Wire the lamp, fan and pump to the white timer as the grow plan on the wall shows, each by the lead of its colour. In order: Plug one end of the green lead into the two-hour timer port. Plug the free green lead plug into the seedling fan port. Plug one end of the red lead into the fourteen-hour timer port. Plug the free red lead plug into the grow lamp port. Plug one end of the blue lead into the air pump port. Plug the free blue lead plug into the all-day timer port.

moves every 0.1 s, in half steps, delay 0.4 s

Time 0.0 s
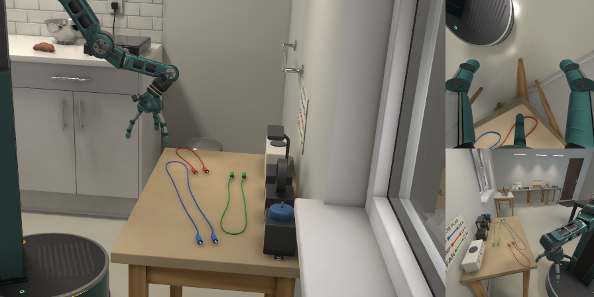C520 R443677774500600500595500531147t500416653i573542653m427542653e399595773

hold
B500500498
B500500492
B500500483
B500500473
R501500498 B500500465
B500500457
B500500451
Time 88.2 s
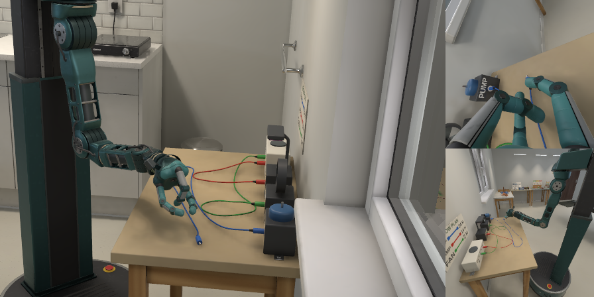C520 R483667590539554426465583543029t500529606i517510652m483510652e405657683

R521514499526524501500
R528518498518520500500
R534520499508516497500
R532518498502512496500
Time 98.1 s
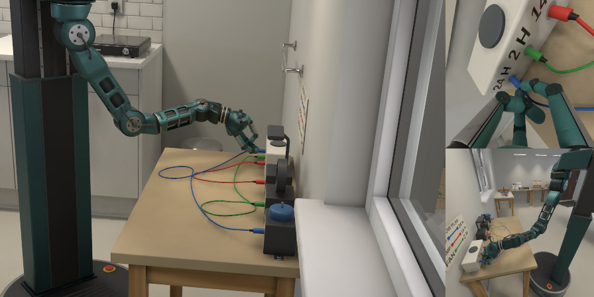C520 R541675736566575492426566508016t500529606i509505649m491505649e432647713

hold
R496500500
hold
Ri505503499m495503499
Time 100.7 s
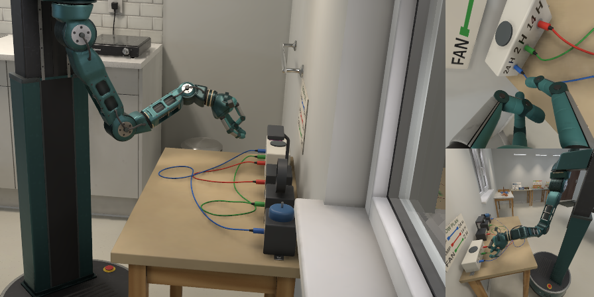C520 R524657738567574493426567508029t500529607i518510652m483510653e420652711

R490494502
R497498501
hold
hold
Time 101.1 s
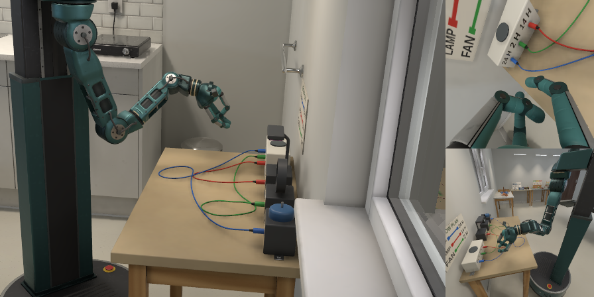C520 R514650739567574493427567508030t500529606i518510652m483510653e416654711

Rt500496511i511506500m489506500
Rt500483529i517510501m484509501
Rt500473536i525514505m475514505
Rt500476523i525514503m475515503
Rt500473516i525515500m475515500
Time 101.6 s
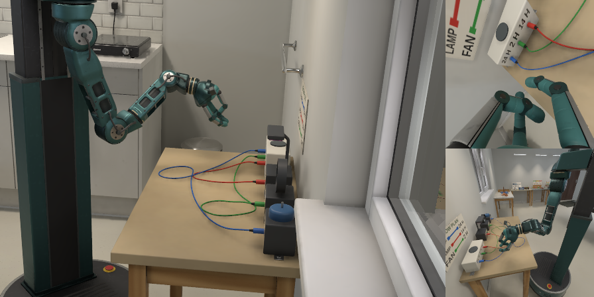C520 R513650739567574493426567508031t500529608i519511652m481511653e416654711

Rt500462517i524514497m475515497
Rt500460515i519511497m481511497
Rt500452510i513508498m486508498
Rt500453501i509505499m490506499
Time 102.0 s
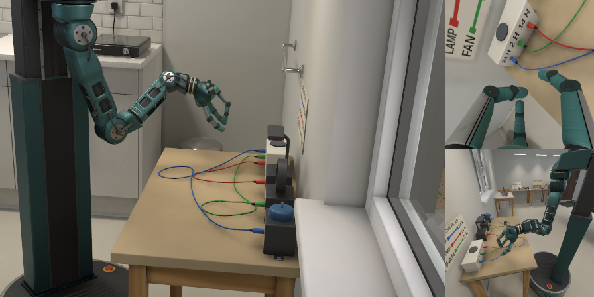C520 R513650739567574493426567508063t500496645i551529656m450529656e416654711

Rt500460495i508505499m492505499
Rt500470493m494503499
Rt500482494
Rt500491498
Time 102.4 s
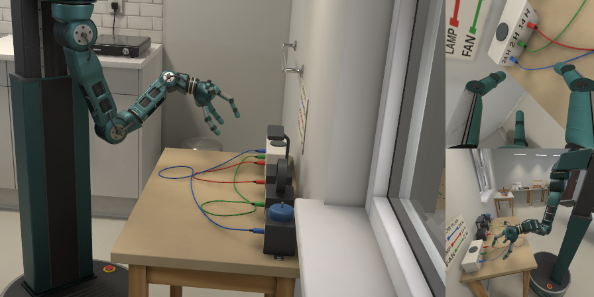C520 R513650739567574493426567508123t500446659i567539653m433539654e416654711

Rt500498500
hold
Rt500501500
hold
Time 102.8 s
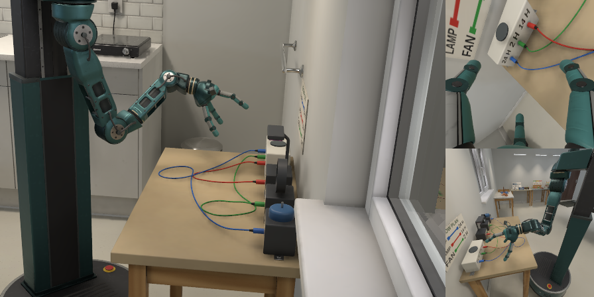C520 R513650739567574493426567508147t500415652i573542653m427542653e416654711

hold
hold
hold
hold
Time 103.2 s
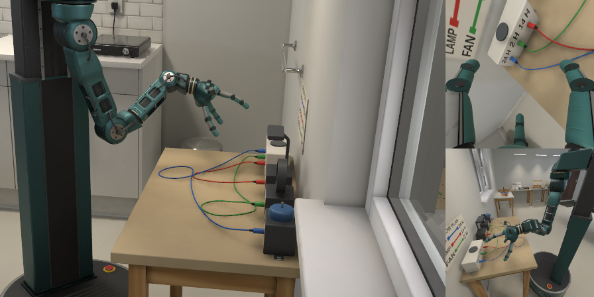C520 R513650739567574493426567508147t500416653i573542653m427542653e416654711

hold
hold
hold
hold
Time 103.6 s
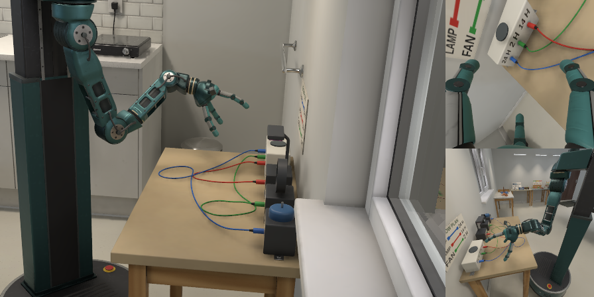C520 R513650739567574493426567508147t500416653i573542653m427542653e416654711

done
